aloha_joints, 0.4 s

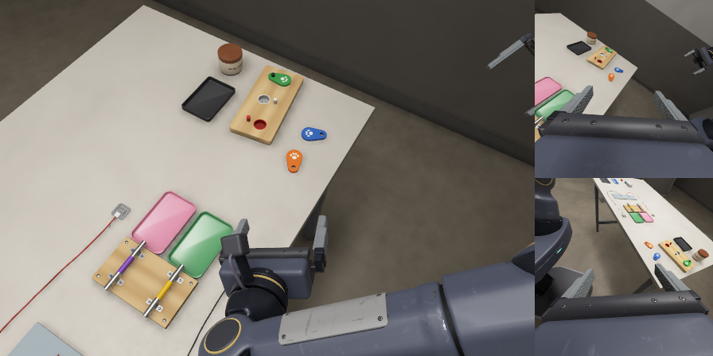R joints 0 27 -1 96 41 71 45, 456 -67 244, -9 85 -53, 91 28 29, 110. L joints 74 6 -2 95 53 93 75, 309 493 289, 74 -52 -43, -42 -85 31, 110. Torso joints 487. Camera 77 616 851, 48 -20 -85, -35 -94 2
[1.300, 0.103, -0.029, 1.654, 0.928, 1.615, 1.308, 1.00, 0.003, 0.467, -0.024, 1.668, 0.715, 1.241, 0.778, 1.00, 0.487]

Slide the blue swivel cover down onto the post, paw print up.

[1.276, 0.076, -0.019, 1.710, 0.943, 1.524, 1.335, 0.64, 0.003, 0.468, -0.024, 1.665, 0.714, 1.243, 0.781, 1.00, 0.487]
